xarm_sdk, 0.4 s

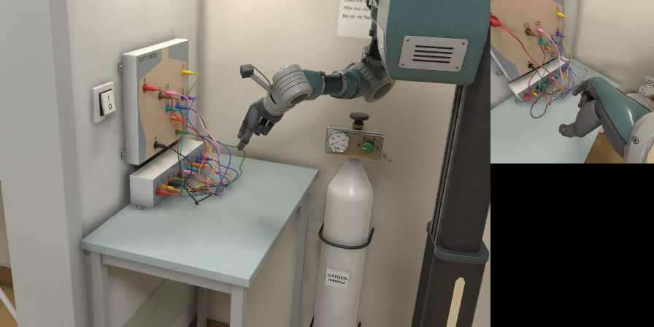R 387 -237 216, 46 7 -88, 15 -99 0, 48, tips 15 4 124, 14 90 125, 6 44 75, -10 40 66, -21 39 60. Base. Camera 222 1074 656, 11 -93 -36, -99 -13 4
arm.set_servo_cartesian([387.2, -236.8, 215.5, 179.8, -27.9, 8.5])
arm.set_gripper_position(428)
arm.move_thumb(14.8, 3.6, 123.9)
arm.move_index(14.4, 90.0, 124.8)
arm.move_middle(6.0, 43.7, 74.6)
arm.move_ring(-9.9, 39.9, 66.2)
arm.move_little(-21.4, 38.7, 59.5)
base.move(0.0, 0.0, 0.0)

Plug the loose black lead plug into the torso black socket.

finish()
